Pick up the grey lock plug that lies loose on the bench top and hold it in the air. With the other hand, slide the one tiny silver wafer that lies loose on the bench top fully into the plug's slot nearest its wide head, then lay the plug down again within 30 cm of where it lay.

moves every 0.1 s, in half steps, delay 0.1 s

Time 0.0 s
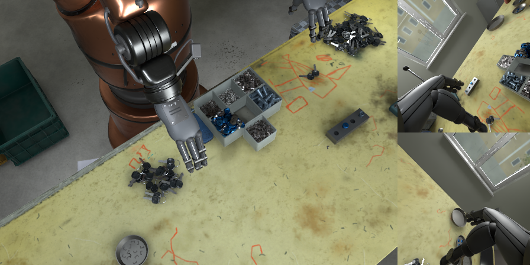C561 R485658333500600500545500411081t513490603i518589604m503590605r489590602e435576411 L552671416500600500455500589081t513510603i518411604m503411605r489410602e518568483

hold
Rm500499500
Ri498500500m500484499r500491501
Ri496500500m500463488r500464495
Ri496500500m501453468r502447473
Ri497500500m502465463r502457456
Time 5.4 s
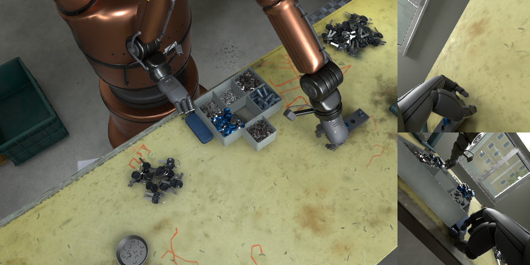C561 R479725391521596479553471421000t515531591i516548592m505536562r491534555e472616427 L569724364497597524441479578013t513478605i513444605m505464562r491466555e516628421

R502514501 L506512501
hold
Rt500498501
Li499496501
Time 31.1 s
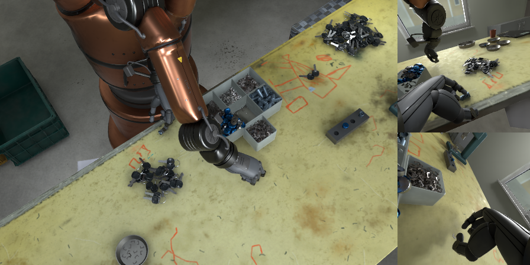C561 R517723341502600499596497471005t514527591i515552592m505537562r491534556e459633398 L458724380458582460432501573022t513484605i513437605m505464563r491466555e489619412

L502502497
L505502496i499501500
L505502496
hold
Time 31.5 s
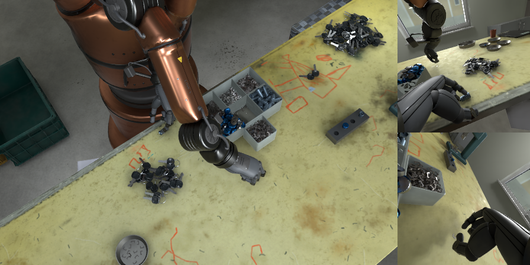C561 R517723341502600499596497471005t514527591i515552592m505537562r491534556e459633398 L459724379458582460432501573022t513484605i513437605m505464563r491466555e490619412

hold
hold
hold
L506492497
L515484495
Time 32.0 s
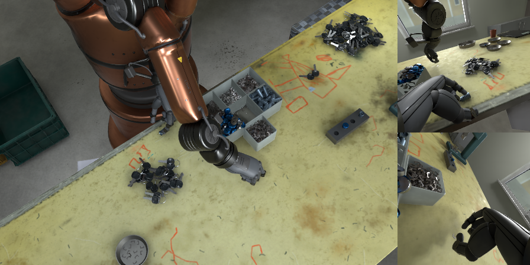C561 R517723341502600499596497471005t514527591i515552592m505537562r491534556e459633398 L459724379458582461432500573022t513484605i512437605m505464563r491466555e490618412

L522488490
L525496489i501500500
L517500491
L506500497
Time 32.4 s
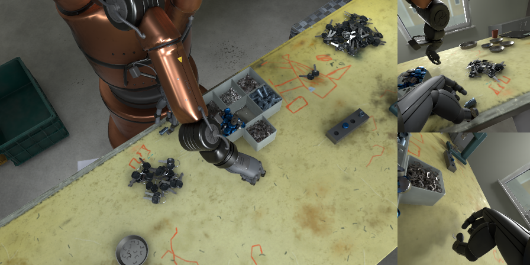C561 R517723341502600499596497471005t514527591i515552592m505537562r491534556e459633398 L463722377458582461432500573022t513484605i512437605m505464563r491466555e493616414

hold
hold
R499506502 L499506502500498500500t500495499i500504499
R496514502 L499512502500496500500t502481496i502518496m500500498r500500498
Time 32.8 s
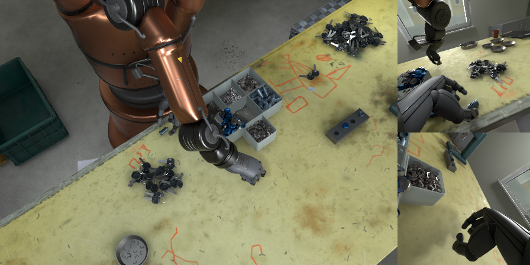C561 R517723341502600499596497471005t514527591i515552592m505537562r491534556e459633398 L464722377458582461432500573021t513484605i513437605m505464563r491466555e494616414

R496518502 L499514502t500493499i500506499m500500499r501500500
R497518501 L499512502500498500500t501480494i502518494m500500498r500500498
R500518500 L499512502t499507502i499493502m500500501r500500501
R500516500 L499512502
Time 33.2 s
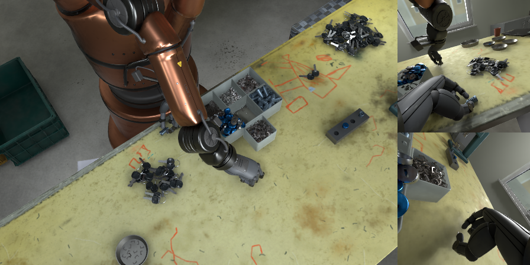C561 R516727341502600499596497471005t514527591i515552592m505537562r491534556e459635398 L464726377459582460430500571000t514468602i514453602m505464561r492466554e493619413

L499510502t499513503i498488503
R500502500
Lt498508501i499493501
Lt497507501i499493501
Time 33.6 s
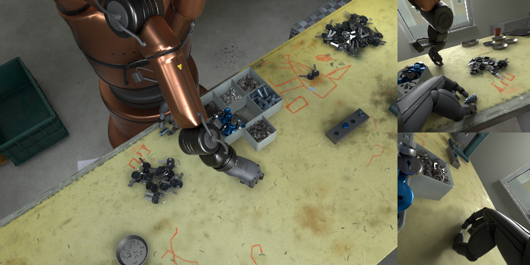C561 R516729341502600499596497471005t514527591i515552592m505537562r491534556e459638398 L464726377459582459430501571011t515477604i513445605m505464562r492466555e493620413

Lt497498501i499500501
Lt498496501
R500500500 L500504500t498495500i499503500
R501502498 Lt498493499i500505500
L500504500t498493499i500506500
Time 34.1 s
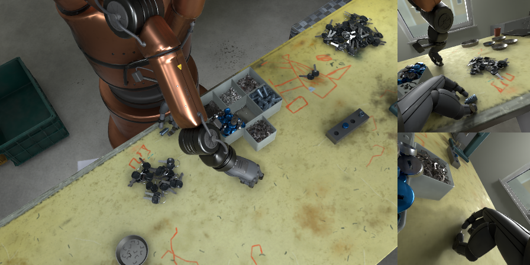C561 R516729341502600499596497471005t514527591i515552592m505537562r491534556e459638398 L464726377459582459430501571010t514476605i513444605m505464562r492466555e493620413

R500502500
L499502502t499496500i501507500
R500502500 Lt499496500i500507500
Lt499499500i500503499
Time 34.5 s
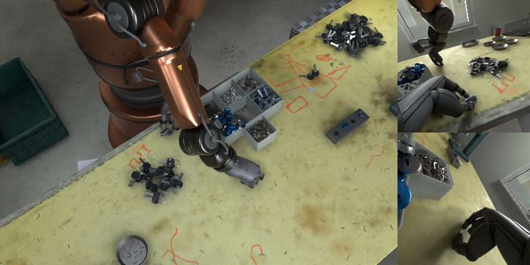C561 R517729341502600499596497471005t515527590i515552591m505537562r491534556e459638398 L464726377459582459430501571002t513470605i513448606m505464562r492466555e493620413

Lt500496498i501506497m500500499
Lt501491497i502510496m500500497r500500498
Lt500490496i502511496
R501502498 Lm500500497r500500497
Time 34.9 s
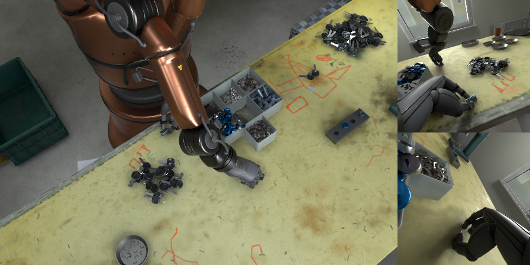C561 R517729341502600499596497471005t515527590i515552591m505537562r491534556e459638398 L464726377459582460430500571000t514470604i513450605m505464561r492466555e493620413

Lm500500497
Lr500500498
Ri500501501
Lt500491497m500500497r500500498
hold
Rt500504501i500496501
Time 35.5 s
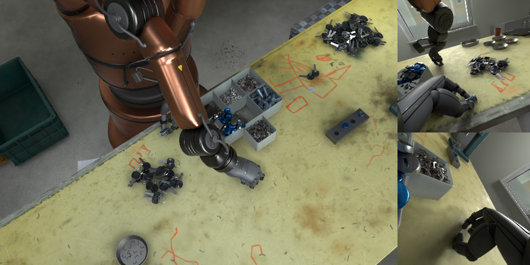C561 R517729341502600499596497471005t515527590i515552591m505537562r491534556e458639398 L464726377459582460430500571000t514469604i514451605m505463557r492466551e493620413

Rt500504500 Lm500500498r500499498
Rt500504500i500495500
Rt500503500i501495500
Rt500503500i501495500 Lm500499499r500499498
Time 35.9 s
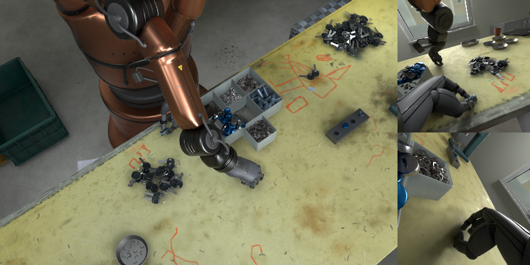C561 R517729341502600499596497471000t515530591i515548592m505537562r491534556e458639398 L464726377459582460430500571000t514469604i514451605m505463554r492465549e493620413

Rt500503500
Rt500499499i500500499
Ri500500499m500500499r500500499
hold
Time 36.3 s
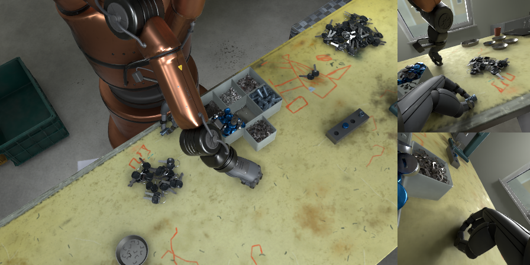C561 R517729341502600499596497471000t515531591i516545592m505537562r491534556e458639398 L464726377459582460430500571000t514469604i514451605m506462553r492464547e493620413

hold
R498494499m500500499r500500499 L500490500
R500486500 L500478500
R502478501t500501500 L498472499t500493498i501507498
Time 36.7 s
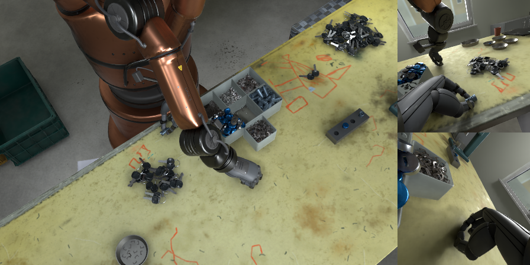C561 R517729340502600499596498471000t515531590i516545591m505537561r491534555e458638398 L464725377459582460430500571000t513469604i514451605m506462553r492464547e493619413

R500480500 L499474502t500496499i500504499m500500501r500500501
R501488498t500504501i500497501m500500502r500500501 L500482500m500500502r500500502
R500496500t500504501 Lm500501503r500501503
Rt500504501i500498500
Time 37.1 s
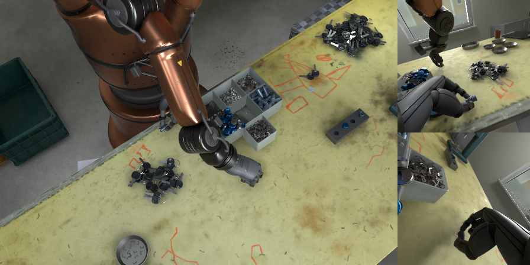C561 R517725340502600499596497471000t515532590i516544591m506537561r491534554e459635398 L464720377459582460430500571001t513470604i513450606m506462554r492464548e493614414

Rt500501500
Ri500498499m500500499
R499504502501496498500t500498499i500500499
R499506502501492498500t500495499i499505499
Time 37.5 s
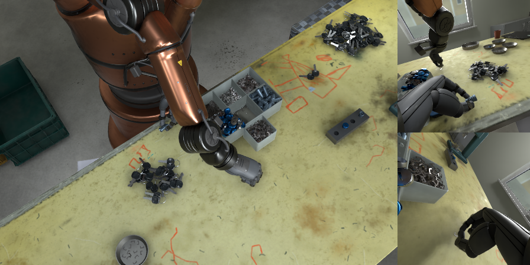C561 R517725340503600499596497471000t514533591i516543592m506537562r491534555e459635398 L464720377459582460430500571001t513470604i513450606m506463556r492465550e493614414

R498508503500490500500t500494500i499509500m500500501
R500506504498492499500t500495500i499508500
hold
R500500500500498500500
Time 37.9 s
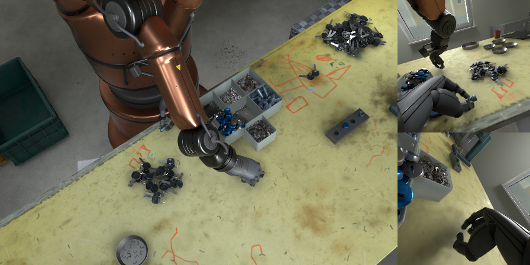C561 R517727341503600499597496477004t514528591i515552592m506536563r491534555e458637397 L464720377459582460430500571001t513470604i513450606m506463556r492465550e493614414

R500500500t500499500
hold
hold
R500504500
R500508500
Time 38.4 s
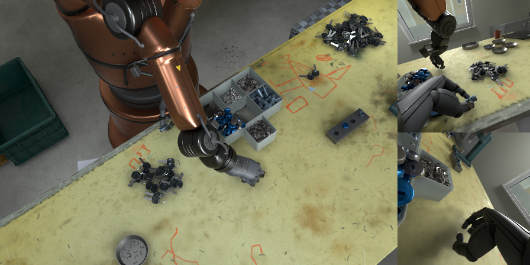C561 R517727341503600499597497478006t514526591i515552592m506537563r491534555e458638397 L464720377459582460430500571001t513470604i513450606m506463556r492465550e493614414

R499510502
R499508502
hold
R500502500
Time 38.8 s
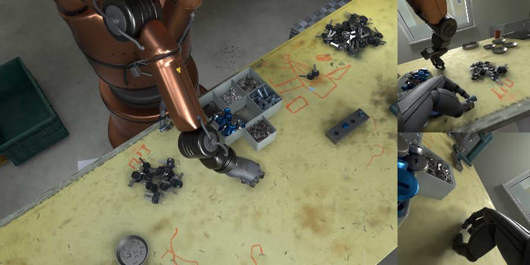C561 R517729341503600499597497478006t514526590i515552592m506537563r491534555e458639397 L464720377459582460430500571001t513470604i513450606m506463556r492465550e493614414

hold
hold
Rt500505500i500495500
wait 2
Rt500503500i500496500
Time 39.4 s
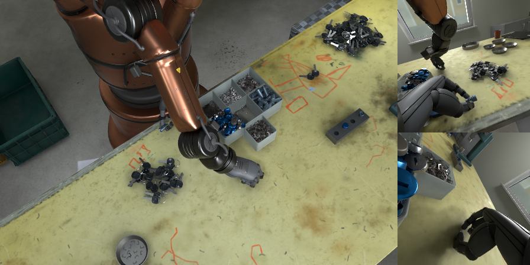C561 R517729341503600499597497478000t514530590i515549591m506537563r491534555e458639396 L464720377459582460430500571001t513470604i513450606m506463556r492465550e493614414

R499502502i500496500
Rt500502500i500496500
Rt500499500i500500501
Ri500501500m500500499
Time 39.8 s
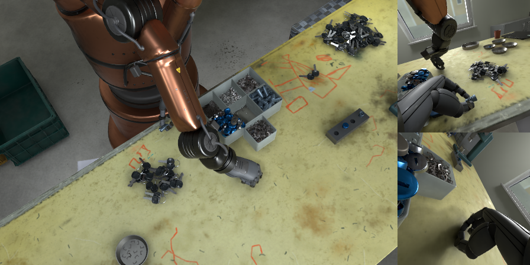C561 R517729341503600499597497478000t514532590i516546592m506537563r491534555e458639396 L464720377459582460430500571001t513470604i513450606m506463556r492465550e493614414

hold
Rt500501500i500499500m500500498r500500499
hold
hold
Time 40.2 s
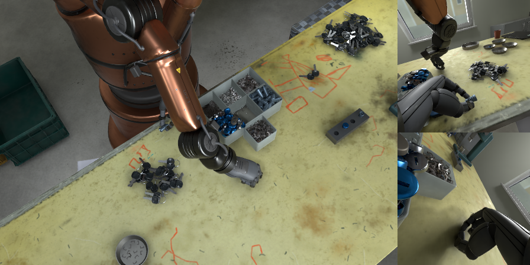C561 R517729341503600499597497478000t514532590i516546591m506537562r491534555e458639396 L464720377459582460430500571001t513470604i513450606m506463556r492465550e493614414

R500494500
R500486500
R500480500
R500482500
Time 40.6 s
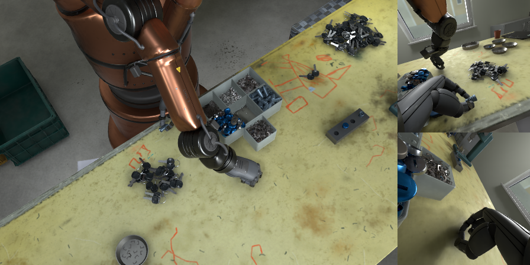C561 R517727341503600499597497478000t514532590i516545592m506537561r491534554e458637397 L464720377459582460430500571001t513470604i513450606m506463556r492465550e493614414

R500488500
hold
hold
hold
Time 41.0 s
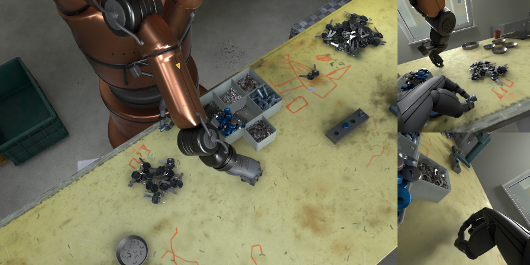C561 R517725341503600499597497478000t514532590i516545592m506537561r491534554e458636397 L464720377459582460430500571001t513470604i513450606m506463556r492465550e493614414

R483458490503510490500 L507474504499506502500
R465420481508522482500e483412490 L511448509499512502500
R451416481510526478500 L513438510497516501500
R444436481510526478500 L513440510497516501500
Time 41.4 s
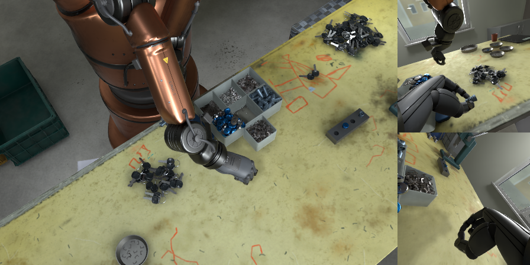C561 R512715339512599502594489467000t514532590i516545592m506537561r491534554e456626396 L465713378456581462434500576001t513470604i513450606m506463556r492465550e496609417

R437454477510526478500 L516442509497518501500
R433468477510526478500 L517444507499518502500
R432474478510528478500 L519454504499520502500
R433478479510528478500 L522464502497522501500
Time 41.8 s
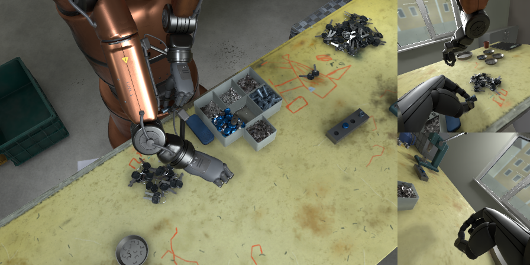C561 R498705334530595506582477448000t514532590i516545592m506537561r491534554e447613391 L469701380451581467445501584001t513470604i513450606m506463556r492465550e503596425

R434480478510526478500e461482479 L525474501497522501500
R433480477510526478500e463486480 L524480498497522501500
R433478479511526477500e457482482 L525484496496522502500
R432478481511526477500e456486481 L525486496496522502500
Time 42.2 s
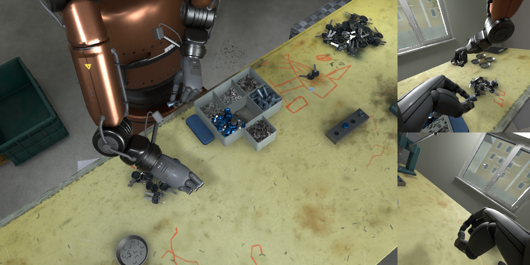C561 R484700329546588505565470431000t514532590i516545592m506537561r491534554e438608386 L474695380446580474460503592001t513470604i513450606m506463556r492465550e511591433

R432480481510528478500 L524488498499520502500
R432480481510528478500 L525490496499520502500
R438480487509526477500 L524492495496522502500
R444480493509526477500 L522492494496522502500
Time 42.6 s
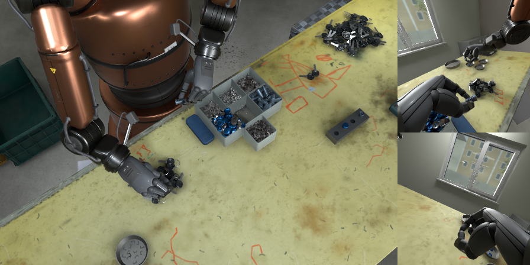C561 R470696325562579500544466417000t514532590i516545592m506537561r491534554e428605382 L480693380442579482475504597001t513470604i513450606m506463556r492465550e521592440

R455480506510526478500 L520492493497522501500
R462480517510526478500 L518492492497522501500e540524526
R470482524510526478500 L515494490496522502500e541532524
R477484531510526478500 L512496488496522502500
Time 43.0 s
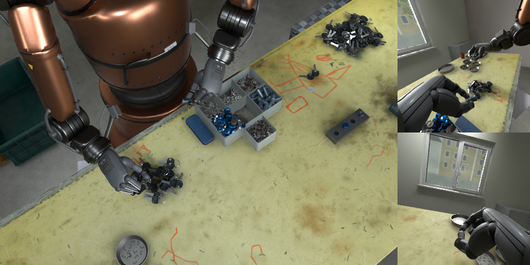C561 R460691327573567492520467408000t514532590i516545592m506537561r491534554e420601381 L484692378439578490491506599001t513470604i513450606m506463556r492465550e530596447

R480484534510528478500e494486506 L509498484497522501500t502495499m500500501
R482482538510528478500 L507498481497522501500
R483482537510526478500 L502498478497522501500
R483484537511526477500 L497500477497522501500
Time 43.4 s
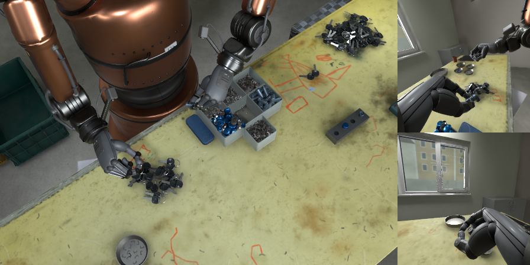C561 R457687334581555481495474404000t514532590i516545592m506537561r491534554e418598382 L486691375437578498507508599000t514470604i513450606m506463557r492465550e535602448

R482484538510526476500 L495502474497522501500
R484484539509526477500 L491504472497522501500t499495499
R487484539510526478500 L488504470497522501500
R488484537510526478500 L489504468497522501500
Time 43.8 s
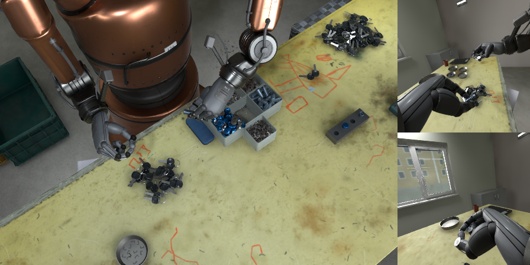C561 R453683342585543468472484405000t514532590i516545592m506537561r491534554e416596382 L485692369437578507524510597000t514470605i513450606m506463557r492465550e528603439

R491484539510528478500 L489504468497522501500
R499488541510528478500e514502504 L487504467497520501500
R511492541509526477500e527510502 L489504468497520501500
R521496543509526477500 L489506468497522501500
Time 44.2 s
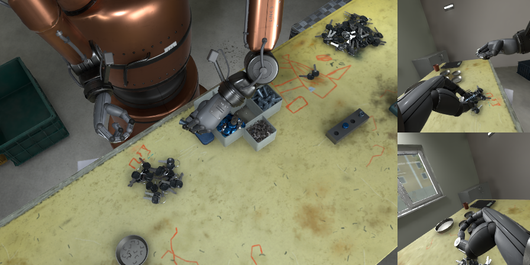C561 R452680350583532453451498413000t514532590i516545592m506537561r491534554e416595383 L482693362439577516539512591000t513470605i513450606m506463557r492465550e522608431

R538502546510526478500 L487504467497522501500
R552506547510526478500 L487504467497520501500
R557508545509528477500 L489504468497520501500
R554508543509526480500 L489504471497520501500
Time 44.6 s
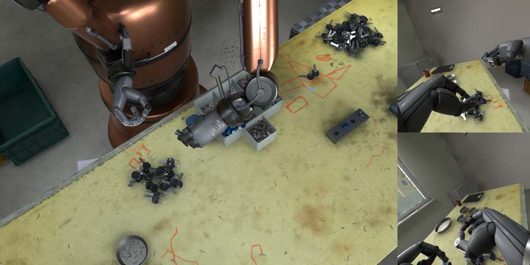C561 R461680359576522439436514424000t514532590i516545592m506537561r491534554e425600383 L480694355442577524554514583000t513470605i513450606m506463557r492465550e516616423

R533506526507516488500 L492502482498512499500
R510502511 L496500495500504500500
R501498503
hold
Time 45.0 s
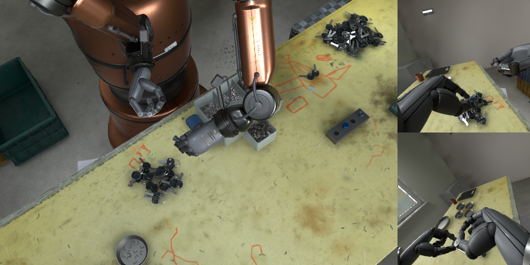C561 R466681364572519433430522432000t514532590i516545592m506537561r491534554e432605384 L478695352444578529560514579000t513470605i513450606m506463557r492465550e511623419

hold
hold
R480504486506496513500 L503500499
R461510472513490526500 L504500500
R455512466517488531500 L506500501
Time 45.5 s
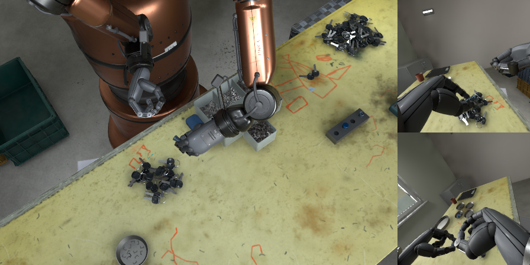C561 R465682363572523434430520431000t514532590i516545592m506537561r491534554e430603384 L479695352444577528560515579000t513470605i513450606m506463557r492465550e512623419

R455512466516488532500 L506500501
R457510466516490532500 L507500500
R457510466516490532500 L506500501498500499500
R459510467516488532500 L506500501
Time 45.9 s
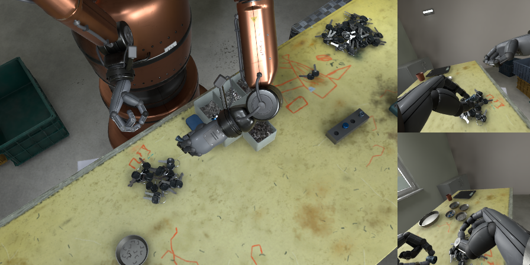C561 R455685355568547444432512427000t514532590i516545592m506537561r491534554e419594385 L480695352444578528560515579000t513470605i513450606m506463557r492465550e512624419

R459510467517488531500 L506500501
R459510467517490531500 L506500501
R459512467516490532500 L506500501
R459516467516490532500 L507500500
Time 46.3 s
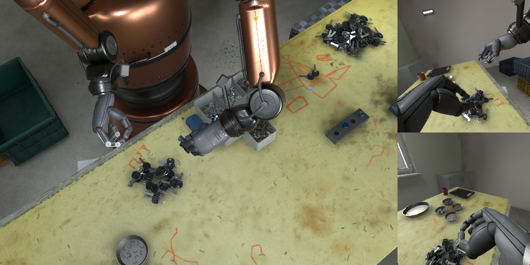C561 R446688348559568457437506423000t514532590i516545592m506537561r491534554e411586388 L482695352444578528560515579000t513470605i513450606m506463557r492465550e513624419

R460520465514490531500 L507500500
R461528463514488531500 L507500500
R460536462516488532500 L506500501
R461544463516490532500 L506500501
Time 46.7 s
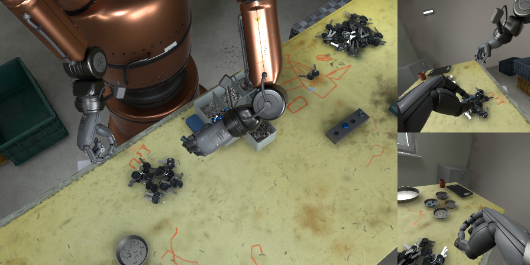C561 R436694341543585470443500418000t514532590i516545592m506537561r491534554e409585389 L483695352444578528560515579000t513470605i513450606m506463557r492465550e513625419

R464550463516490532500 L506500501497500501500
R465554461516490532500 L506500501
R463554460516490532500 L507500500
R462556462516490532500 L507500500
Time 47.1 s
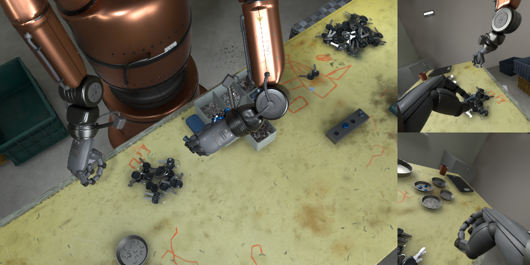C561 R427705333522596484450497414000t514532590i516545592m506537561r491534554e416591385 L485696352444578527560516579000t513470605i513450606m506463557r492465550e514625420

R466562464515490530500 L506500501
R475576471510492522500 L506500501
R482584483507494516500 L504500500
R489556491 L503500499
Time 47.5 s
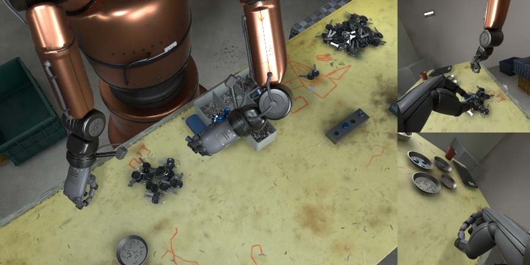C561 R420720325502600495457497410000t514532590i516545592m506537561r491534554e426605381 L486696352444578527560516579000t513470605i513450606m506463557r492465550e514626420

R497518498
hold
hold
hold
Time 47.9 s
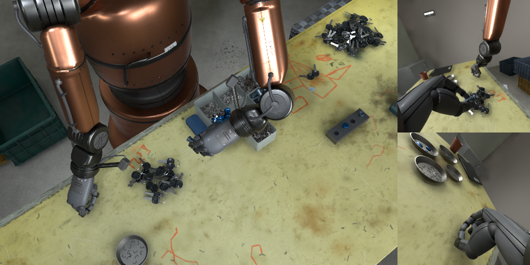C561 R418727324499600497458496409000t514532590i516545592m506537561r491534554e428612379 L487696352444578527560516579000t513470605i513450606m506463557r492465550e514626420

hold
R500502500
R500508500
R499510502
R499508502
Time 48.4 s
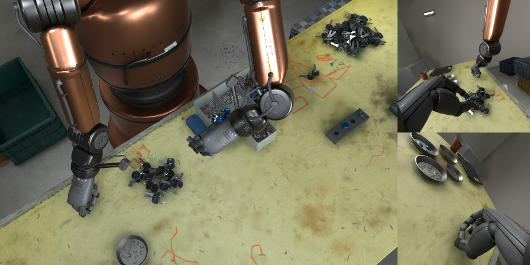C561 R418728324499600497458496409000t514532590i516545592m506537561r491534554e428613379 L487696352444578527560516579000t513470605i513450606m506463557r492465550e514626420

R500504500
hold
hold
hold
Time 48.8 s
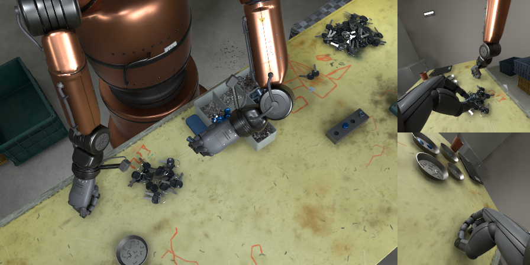C561 R418729324499600497458496409000t514532590i516545592m506537561r491534554e428614379 L486696352444578527560516579000t513470605i513450606m506463557r492465550e514626420

R500502500
hold
hold
hold
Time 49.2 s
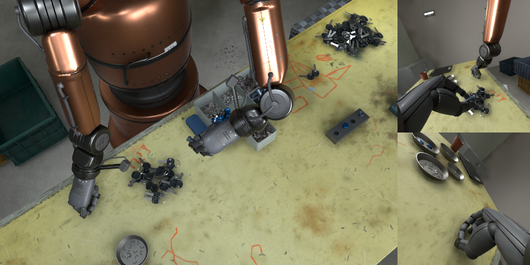C561 R418729324499600496458496409000t514532590i516545591m506537561r491534554e428614379 L486696352444578527560516579000t513470605i513450606m506463557r492465550e514626420

hold
Rt500499500i500501500
Rt500496500i500503500
Rt500494500i499506500
Rt500493501i499508501m500500501r500500501
Rt501494501i499507501
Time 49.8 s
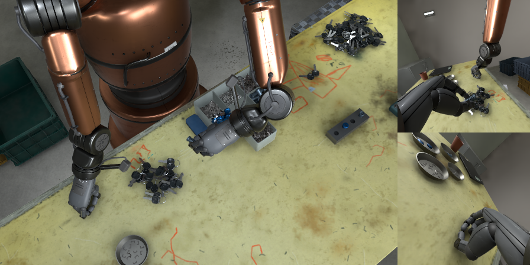C561 R418729324499600497458496409000t514530590i516547591m506537561r491534554e428614379 L486696352444578527560516579000t513470605i513450606m506463557r492465550e514626420

Rt501495501i499506501
Rm500500501
hold
Rt499500500i500499500
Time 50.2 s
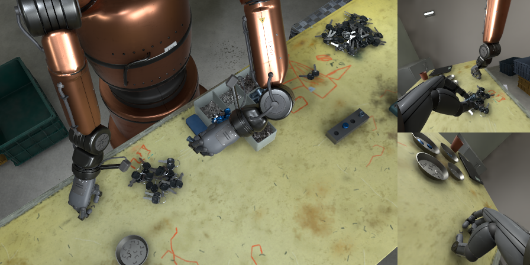C561 R418729324499600496458496409009t515524590i515554591m506536562r491534555e428614379 L487696352444578527560516579000t513470605i513450606m506463557r492465550e514626420

Rm500500499
Ri500498500r500500499
R499500502500498500500
R499496502500488500500
R500490500500476500500
R501490498500470500500
